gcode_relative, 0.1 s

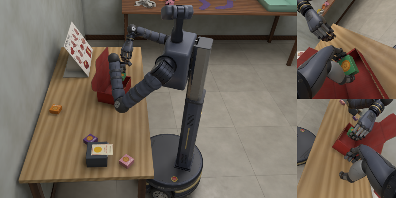R 434 -249 924, 0 3 -100, -2 100 3, 43, tips 15 17 124, 21 76 125, 4 76 125, -13 77 122, -28 78 110. L 415 -42 909, 1 1 -100, -2 100 1, 55, tips 15 -10 124, 22 -80 125, 4 -80 125, -13 -80 122, -27 -77 109. Base. Camera -214 1536 2069, 20 -75 -62, -96 -29 4

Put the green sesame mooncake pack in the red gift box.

T1 G91 G1 X0.0 Y0.0 Z0.0 A0.0 B0.0 C0.0 S43.6
T2 G91 G1 X-0.6 Y-0.7 Z-20.9 A0.0 B0.0 C0.0 S40.0
